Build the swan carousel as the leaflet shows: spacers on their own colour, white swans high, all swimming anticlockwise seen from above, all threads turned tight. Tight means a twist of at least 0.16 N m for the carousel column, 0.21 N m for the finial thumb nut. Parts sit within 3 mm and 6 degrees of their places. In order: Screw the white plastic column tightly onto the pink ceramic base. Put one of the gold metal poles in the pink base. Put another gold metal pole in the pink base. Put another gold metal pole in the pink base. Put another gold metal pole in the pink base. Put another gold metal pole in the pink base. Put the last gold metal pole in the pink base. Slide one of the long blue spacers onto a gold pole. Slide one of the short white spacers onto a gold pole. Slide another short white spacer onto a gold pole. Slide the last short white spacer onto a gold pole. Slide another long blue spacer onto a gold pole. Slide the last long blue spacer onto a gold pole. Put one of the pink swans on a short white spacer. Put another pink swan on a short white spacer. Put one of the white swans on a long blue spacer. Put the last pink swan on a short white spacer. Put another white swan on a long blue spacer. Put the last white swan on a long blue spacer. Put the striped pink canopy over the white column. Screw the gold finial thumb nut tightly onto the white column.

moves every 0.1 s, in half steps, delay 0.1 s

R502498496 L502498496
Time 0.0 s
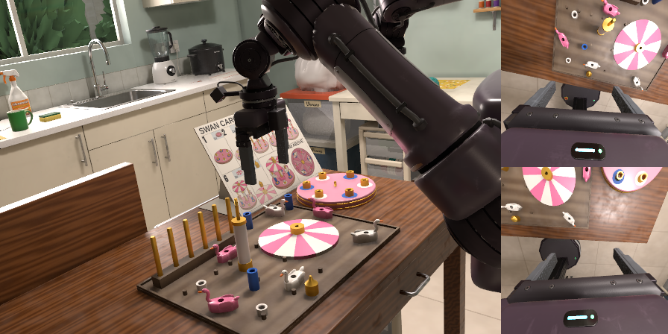C518 R576572528500600500555500584110e647498502 L501576474500600500555500583110e520502399

R502494496 L502496496
R501486498e495488502 L502488496e500492504
R499476497e494476504 L502476496e500478504
R500466496e494464504 L500466496e500468504
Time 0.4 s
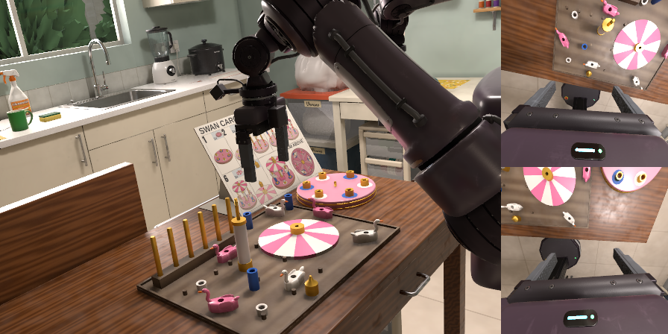C518 R575570528500600500555500584110e647497502 L501574474500600500555500583110e520501399

R502456496e496458500 L500458496e502462505
R502448496e494454498 L502448496e506460507
R502450496e494456498 L502450496e506460507
R502456496e494458500 L501456498e502462505
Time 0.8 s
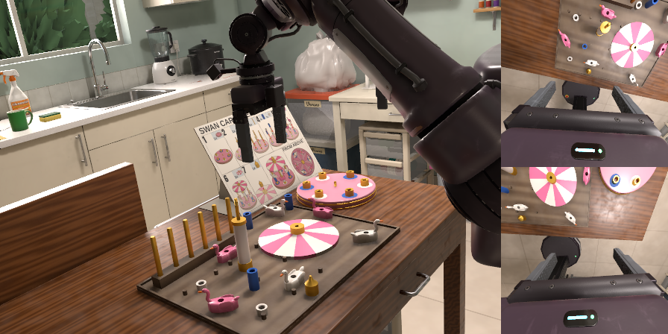C518 R575560528500600500555500584110e647488501 L501564474500600500555500583110e521492399

R501458498e495458502 L501460498e500464506
R501458498e494458504 L501460498e500462506
R502456496e495458502 L502456496e502460505
R502458496e495458502 L502458496e500462504
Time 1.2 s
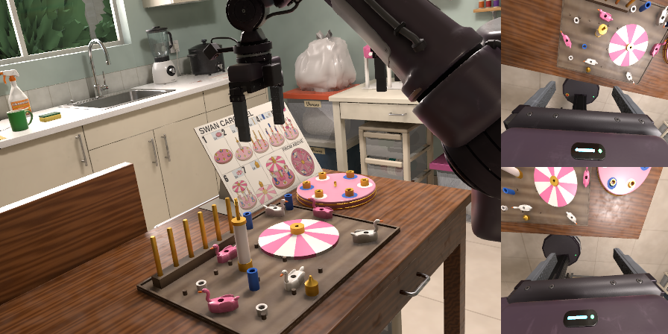C518 R575551528500600500555500584110e647479501 L501555475500600500555500583110e521483400

R502458496e495458502 L502460496e500462504
R500458496e495458502 L500460496e500462504
R500456496e493458501 L500456496e502460505
R502458496e495458502 L502458496e502462505
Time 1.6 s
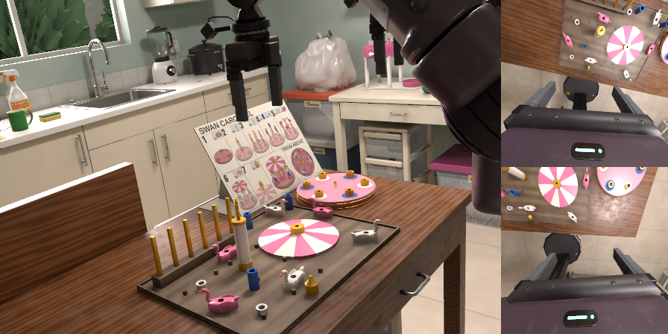C518 R575541528500600500555500584110e647469501 L501545475500600500555500583110e521474400

R502458496e495458502 L502458496e502462505
R502458496e495460502 L502460496e500462504
R502456496e493458501 L502458496e500462504
R501458498e493458501 L500458496e500462504
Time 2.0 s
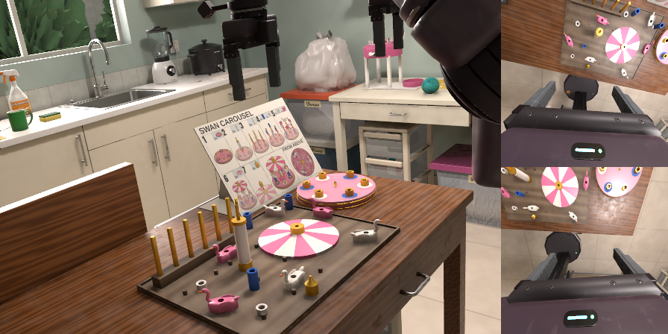C518 R576532528500600500555500584110e647460501 L501536475500600500555500583110e521464399

R499464497e494460504 L500462496e498464506
R500472496e496466509 L502474496e494470504
R502484496e497480507 L502486496e496484505
hold
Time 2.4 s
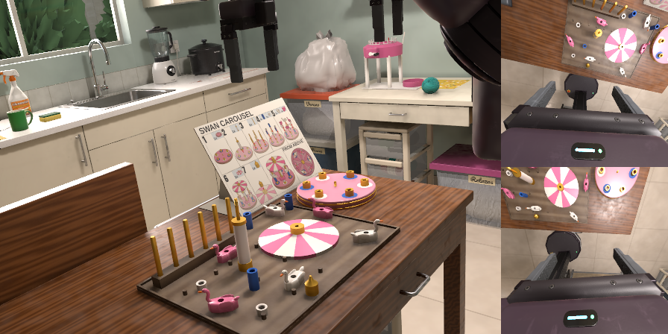C518 R575525528500600500555500584110e647452502 L501529474500600500555500583110e520456399

hold
hold
hold
hold
L498498488
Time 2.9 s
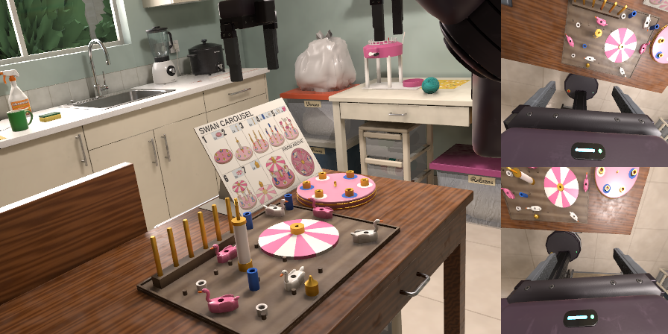C518 R575525528500600500555500584110e647451502 L501529475500600500555500583110e520455399

L495498481500498500500
L487498460500494500500
L479500437500492500500
L477500421500490500500
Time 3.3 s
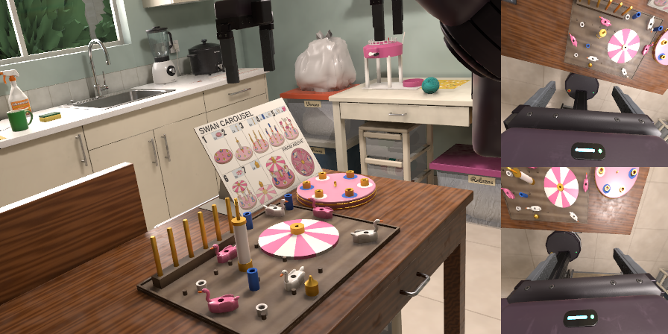C518 R576525529500600500555500584110e647451502 L499529469500600500553500585110e518455395

L478498413500488500500e475494426
L481498412500488500500e484492424
L484498413500488500500e497486425
L490498415500488500500e501488426
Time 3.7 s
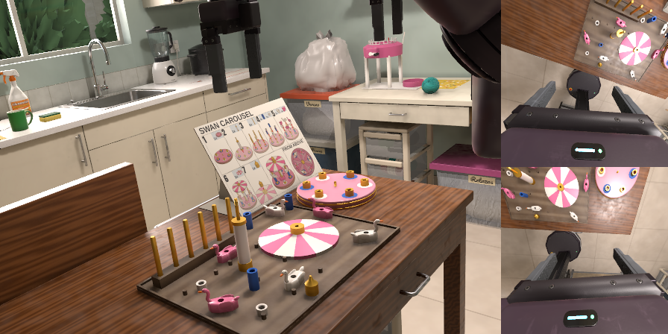C518 R575525528500600500555500584110e647451502 L494529450500600500545500589110e512453378

L495498420500488500500e496498431
L496500431500490500500e495504444
L499500445498492499500
L501498466
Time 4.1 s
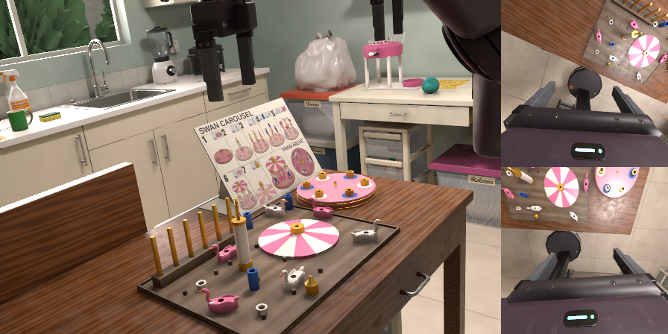C518 R576525528500600500555500584110e647451502 L492529434500600500537500593110e511452361

L501498483
hold
hold
hold
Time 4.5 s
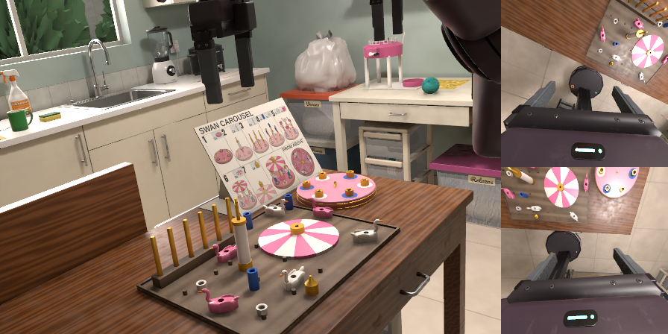C518 R575525528500600500555500584110e647451502 L492529431500600500537500593110e511452357

hold
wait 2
L502498494
L503498493
hold
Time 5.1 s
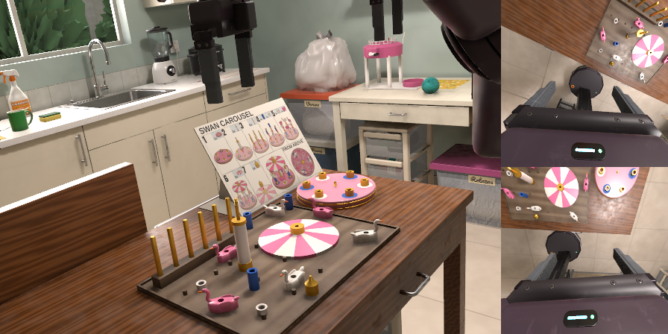C518 R575525528500600500555500584110e647451502 L492529431500600500537500593110e511452357

hold
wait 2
R503498499500498500500
R506498502499496502500
R509500504500494504500
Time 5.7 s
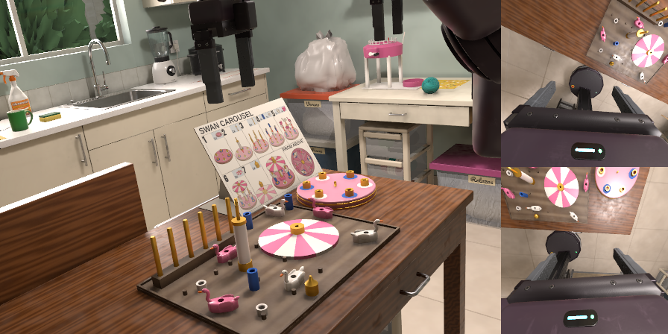C518 R576525528500600500554500584110e647451502 L492529430500600500537500593110e511452357

R512500507500490504500
R513500510498486506500
R514502513499484508500
R517504516499482508500
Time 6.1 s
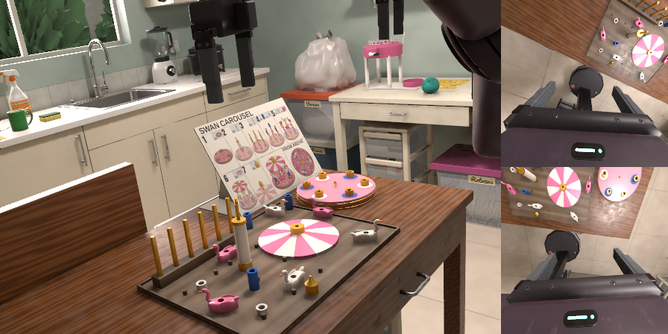C518 R578525531497600499548503588110e651453502 L492529430500600500537500593110e511452357

R519506517498478510500
R522510516499474513500
R522514516499472513500
R520516515499468513500e528532512
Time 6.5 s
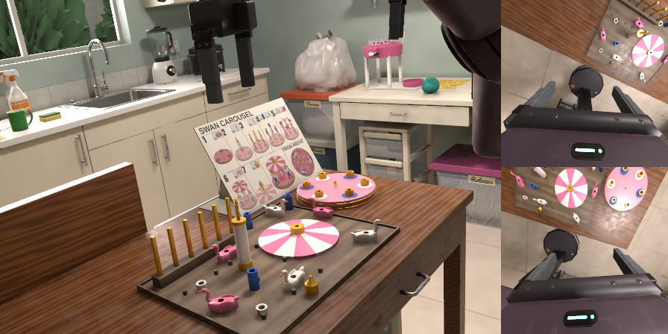C518 R581527535489599496531507595110e658458503 L492529430500600500537500593110e511452357

R518520514500464515500e529538512
R515524511502462516500e529542512
R512528507503458519500e529544514
R507532505503454519500e528548516
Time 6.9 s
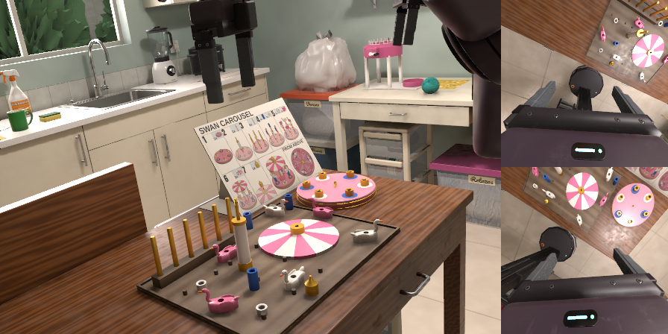C518 R585532539479597491504510599110e665466506 L492529430500600500537500593110e511453357

R502536501504450521500e521552517
R495540496506448522500e518554519
R489540491510446524500e510556522
R482542486511442524500e507562525
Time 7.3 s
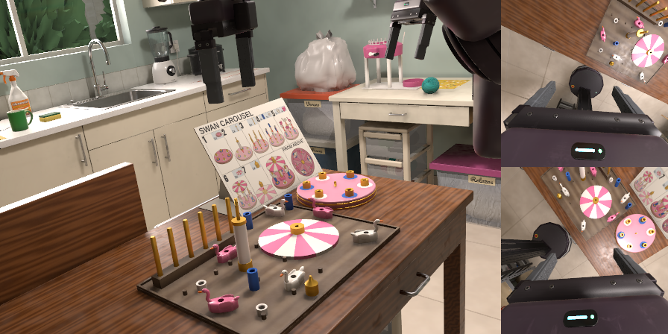C518 R586540540468593484465504594110e671478509 L492529430500600500537500593110e511452357

R475546483513438525500e499562528
R468546478515436526500e492562529
R463546474515436526500e485560531
R459546470517434527500e480556531
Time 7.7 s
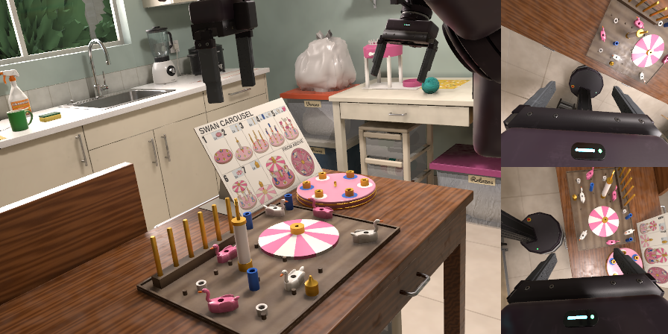C518 R580551537460588475427485566110e672491514 L492529430500600500537500593110e511452357

R456546464519432527500e476554531
R454546461521432526500e464552533
R452546458524432525500e457542530
R455546457525430523500
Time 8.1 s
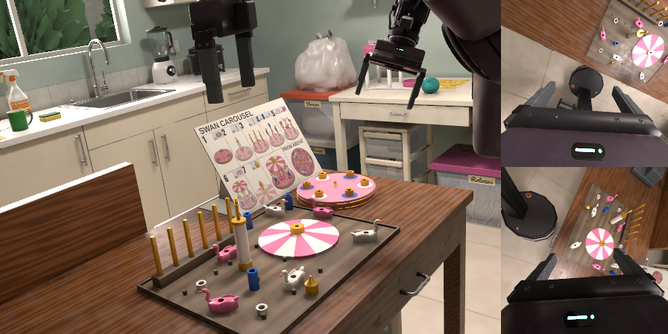C518 R570562530458584465409462518110e666503520 L492529430500600500537500593110e511452357

R457544458527428522500
R458540461527428522500e445522529 Le499500508
R464538461528428521500e443510526
R464536463533420520500e434502529
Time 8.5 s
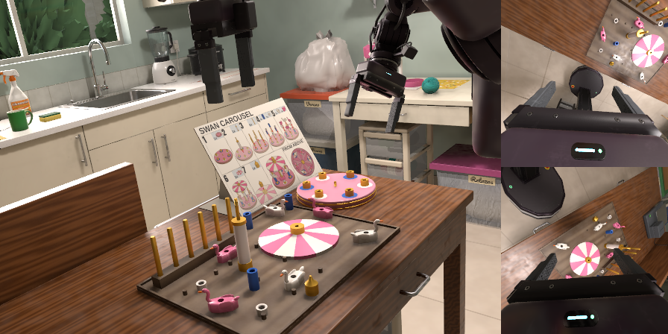C518 R560572521464584460422449464110e656510527 L492529430500600499537500593110e511452357

R472534469531426515500e436496523
R479528478529432512500e443488517
R485526485529434512500e447484512
R488522493528434510500e447480512 Le500500504
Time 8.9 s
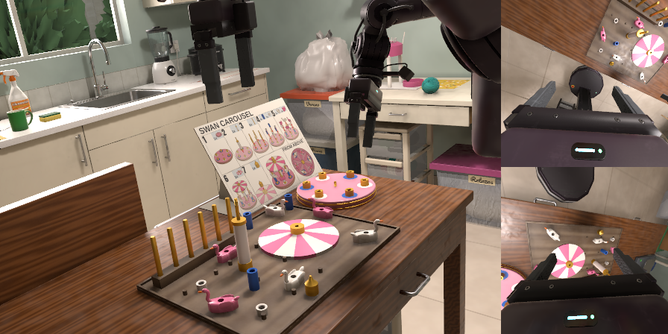C518 R553580515476590463464456418110e643509532 L492529430500600500537500593110e511452357

R494520500528438505500e448474511
R496514509528442505500e455474505
R497510512525446502500e459468504
R500510515524450499500e458470502
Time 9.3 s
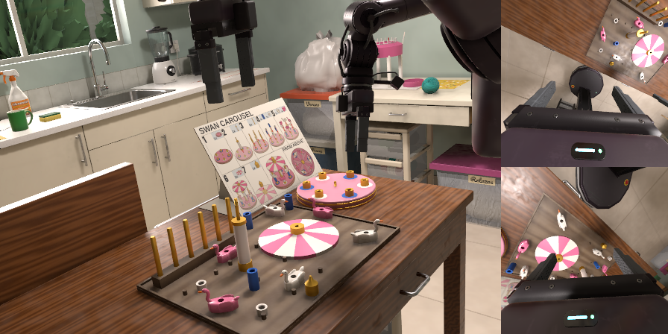C518 R551584516486596474511475404110e633504533 L492529430500600500537500593110e511452357

R503504519522454499500e463472500
R504502521520458498500e470470498
R506500522519464497500e473474497
R506498522517470496500e476478496
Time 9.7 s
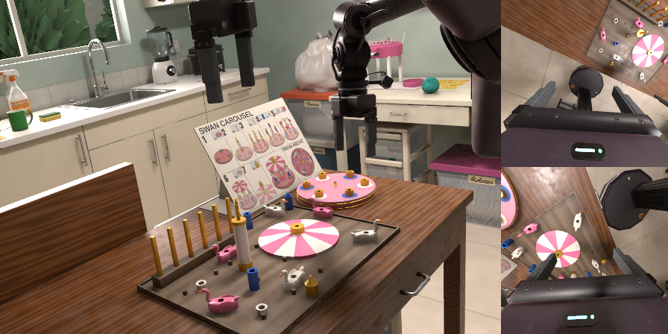C518 R551586520495599487545491411110e626497533 L492529430500600500537500593110e511452357

R505498519512474497500e480478496
R504496517510480496500e482482497
R505496513510484498500e482488497
R503496508507488499500e488488497
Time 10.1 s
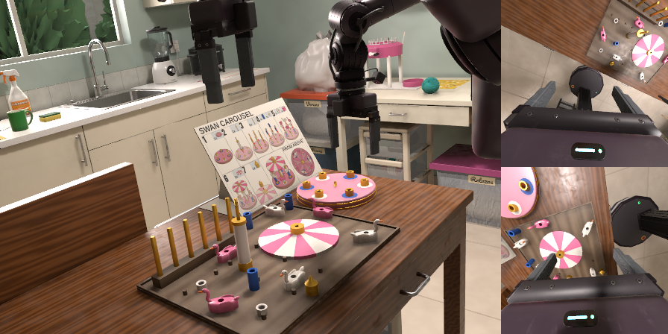C518 R552586526499600498563499423110e622492532 L492529430500600500537500593110e511452357

R503496503
hold
hold
hold
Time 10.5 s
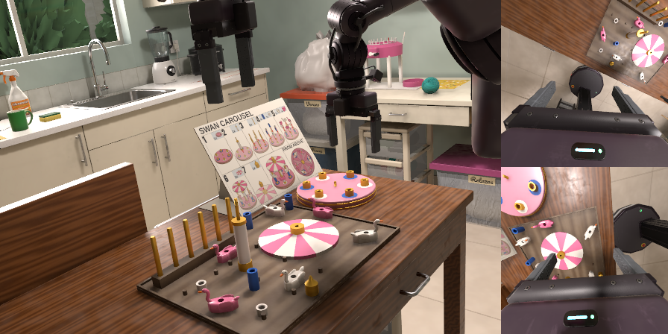C518 R552585527500600500566500425110e622491532 L492529430500600500537500593110e511452357

hold
hold
R502498494
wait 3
B501499503
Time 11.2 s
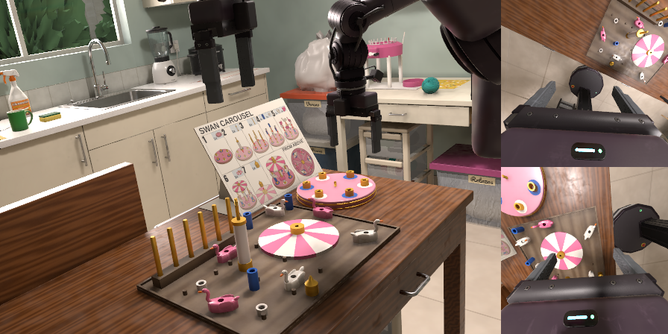C518 R553585526500600500566500425110e622491532 L492529430500600500537500593110e511452357

B502496512
B504493525
B507489537
B510486548
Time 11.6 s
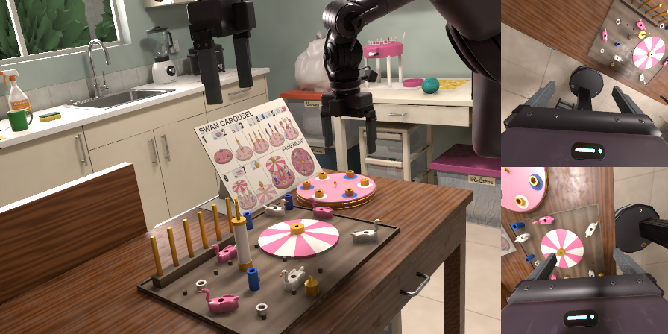C518 R548585526500600500569500428110e617491535 L492529428500600500533500594110e513452355

B512483557
B513482565
B514480570
B514479573
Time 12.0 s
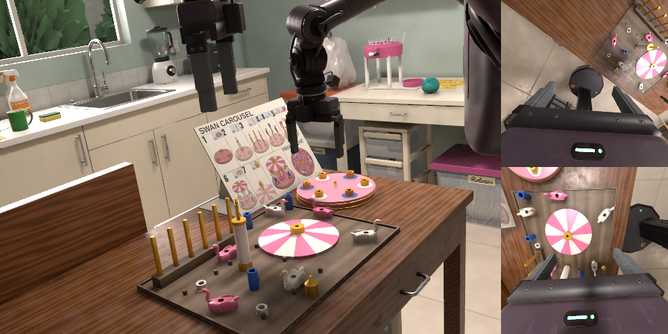C518 R527586523500600499581500441110e593491543 L488529416500600499516500599110e522452348

B514479573
B515480572
B514481568
B512483562
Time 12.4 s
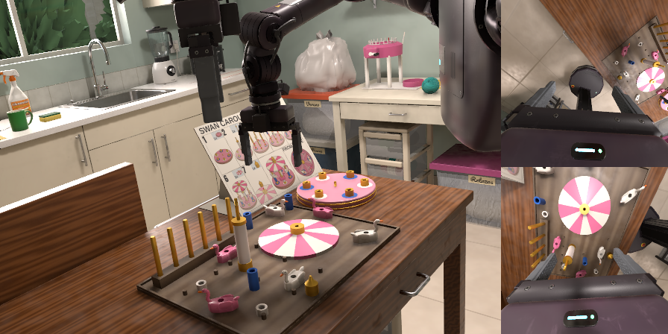C518 R501585513500600499592500460110e561491548 L488529401500600500493500600110e536452342

B510485553
B509487543
B506491532
B503495519
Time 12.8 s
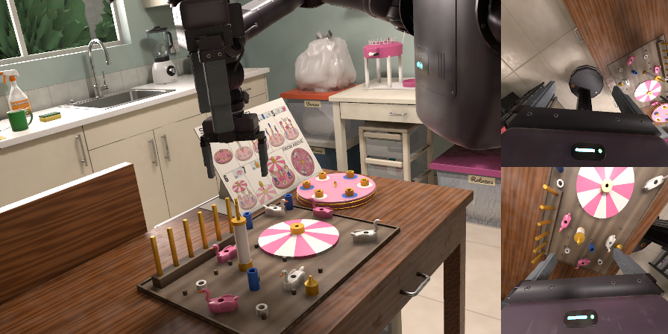C518 R483586502500600500597500477110e537491546 L489529389500600500477500597110e547452339

hold
hold
hold
hold
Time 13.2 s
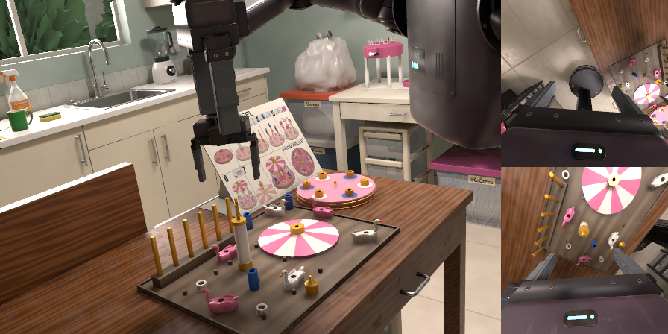C518 R480585499500600500598500480110e532491546 L490529386500600500473500596110e549452339

hold
R502508505500498500460
R504516510500496500460
R506522518500494500460
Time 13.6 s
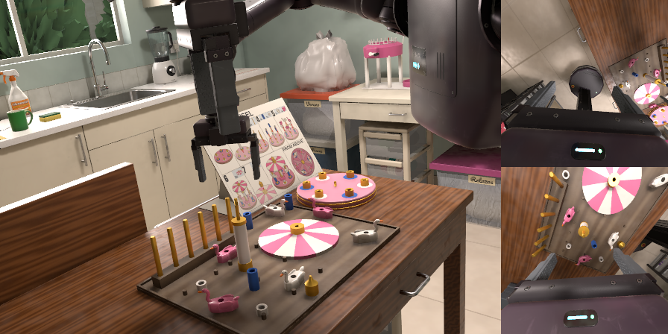C518 R480587500500600500598500481110e533492546 L489529386500600500474500596110e549452339

R505526524502492501500
R504526521502492501460
R504526510500496500465
R503524503500498500500
